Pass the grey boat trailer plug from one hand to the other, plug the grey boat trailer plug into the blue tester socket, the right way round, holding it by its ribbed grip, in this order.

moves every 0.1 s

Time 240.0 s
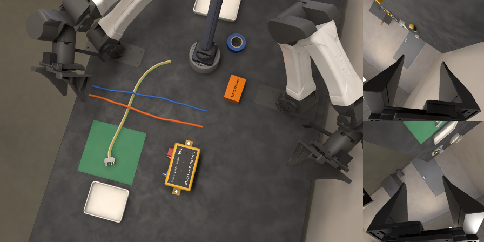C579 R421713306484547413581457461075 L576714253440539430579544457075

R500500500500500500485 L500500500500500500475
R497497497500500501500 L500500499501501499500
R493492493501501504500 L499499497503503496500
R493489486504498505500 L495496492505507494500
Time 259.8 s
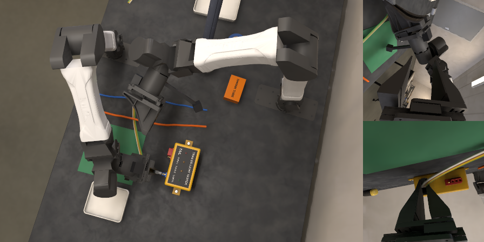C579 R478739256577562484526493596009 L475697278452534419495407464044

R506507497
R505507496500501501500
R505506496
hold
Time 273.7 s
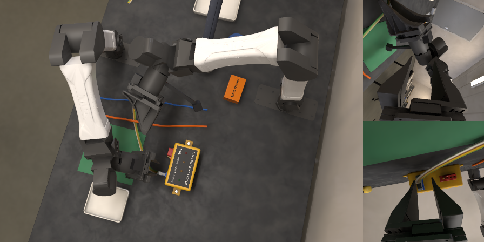C579 R478736257580559486521494598032 L475696279452534419495407464044

R477440507
R481436506497499498500
R486438504496499498500
R490446502495499498500
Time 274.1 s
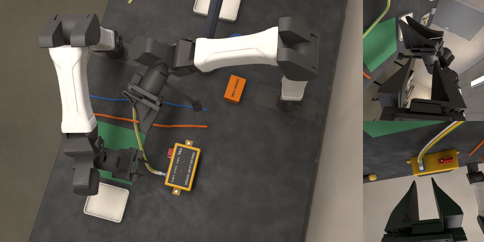C579 R472723257580558484522497597032 L475696279452534419495407464044

R494457502
R497470502497499498500
hold
hold
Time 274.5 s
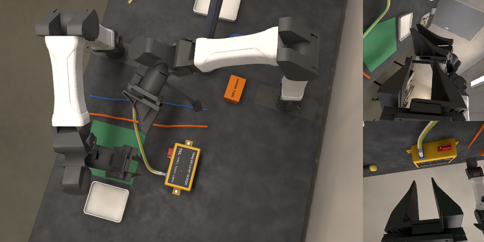C579 R470715258580558483522498598032 L475696279452534419495407464044

hold
hold
hold
hold
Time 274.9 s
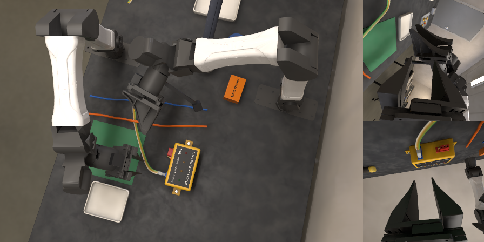C579 R470716258580558484522497598032 L475696279452534419495407464044

hold
hold
hold
hold
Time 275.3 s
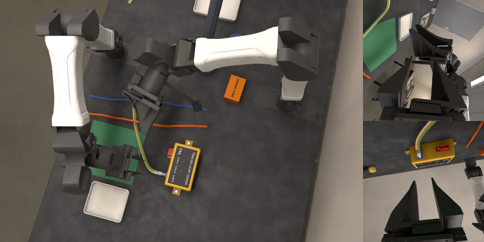C579 R470716258580558484522497598032 L475696279452534419495407464044

hold
hold
hold
hold
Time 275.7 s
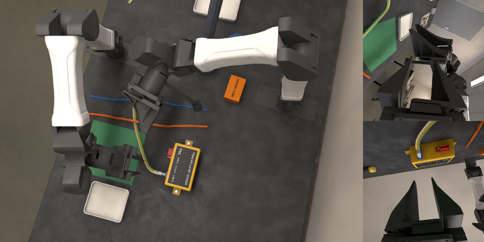C579 R470716258580558484522497598032 L475696279452533419495407464044

done
